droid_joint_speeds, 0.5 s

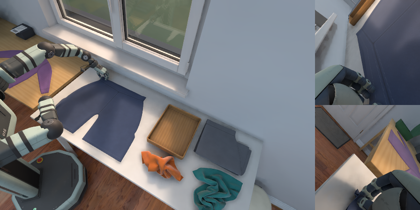R joints 82 -20 74 91 41 -4 -108, 187 229 14, 0 0 -100, -62 78 0, 0, tips 16 40 101, 19 50 106, 7 46 105, -10 42 103. L joints 101 38 -19 50 -52 -19 -38, 567 465 25, 5 -2 -100, -86 51 -5, 19, tips 13 -24 104, 17 -55 105, 3 -55 105, -10 -55 102. Torso joints 695. Base. Camera 631 -568 1028, 21 56 -80, 96 -27 7

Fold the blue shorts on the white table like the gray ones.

[0.00, 0.00, 0.00, 0.00, 0.00, 0.00, 0.00, 1.00, 0.000, 0.000, 0.000, 0.000, 0.000, 0.000, 0.000, 0.000, 0.000, 0.000, 0.000, 0.000, -0.03, 0.00, 0.02, -0.02, 0.00, 0.01, 0.00, 0.47, -0.001, 0.014, 0.000, 0.000, -0.016, 0.000, 0.000, -0.017, 0.000, 0.000, -0.015, 0.000, 0.000, 0.000, 0.000, 0.000]
